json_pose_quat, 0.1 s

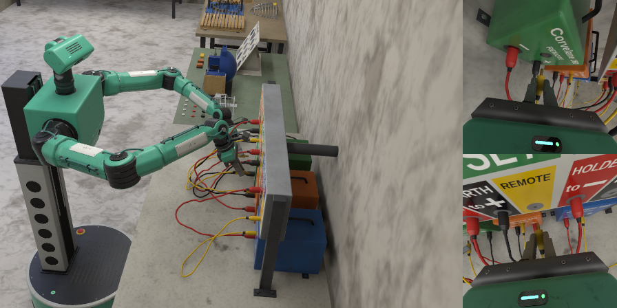R 773 -220 263, 50 0 -86, 1 -100 1, 15. L 775 111 110, 50 -66 -56, 1 -64 77, 15. Base. Camera 733 -1566 1287, 0 82 -58, 100 5 7
{"right": {"position": [0.773, -0.220, 0.263], "rotation": [0.002, 0.965, 0.005, 0.260], "gripper": 0.015}, "left": {"position": [0.775, 0.111, 0.110], "rotation": [0.408, 0.876, 0.112, 0.232], "gripper": 0.015}, "base": [0.000, 0.000, 0.000]}

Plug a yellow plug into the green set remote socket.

{"right": {"position": [0.781, -0.218, 0.263], "rotation": [0.002, 0.965, 0.005, 0.261], "gripper": 0.000}, "left": {"position": [0.781, 0.109, 0.110], "rotation": [0.409, 0.875, 0.113, 0.232], "gripper": 0.000}, "base": [0.000, 0.000, -0.001]}
